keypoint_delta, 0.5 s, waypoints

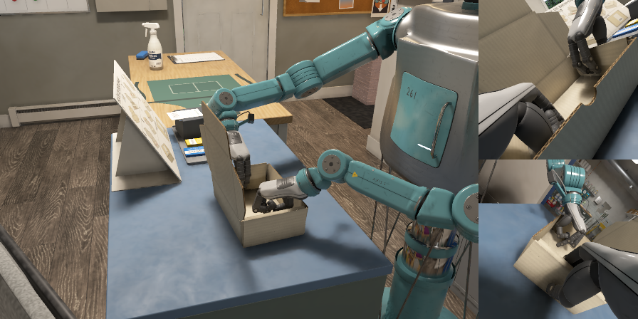R 3 549 956, 4 99 -12, 29 -13 -95, 7, tips 17 37 122, 22 59 124, 4 60 123. L 63 566 820, -23 96 17, 97 23 -1, 0, tips 21 -44 81, 19 -40 121, 6 -43 75. Base. Camera 1430, 0 45 89, 100 0 0

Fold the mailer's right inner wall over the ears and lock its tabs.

R507502476489497537485506550t502524489i498483494m500494499 L500505500502501499502501499t501500501i498496501m500500500
